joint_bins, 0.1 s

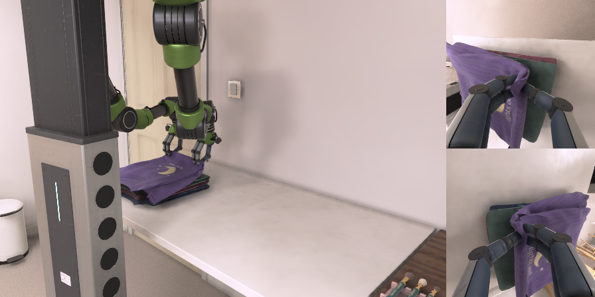R joints -29 27 70 -8 -83 -143, 538 58 122, -40 8 -91, -91 11 41, 0, tips 0 -6 141, 12 10 145, -12 12 145. L joints 4 23 77 5 -84 164, 579 259 122, -40 8 -91, 89 -20 -41, 0, tips 0 7 141, 12 -11 145, -12 -10 145. Torso joints 706. Base. Camera -732 -901 590, 81 53 -25, 55 -83 1

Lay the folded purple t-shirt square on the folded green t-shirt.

130 133 117 130 132 127 0 128 128 128 128 128 128 128 128 128 127 133 117 127 131 129 0 128 128 128 128 128 128 128 128 128 128 128 128 128
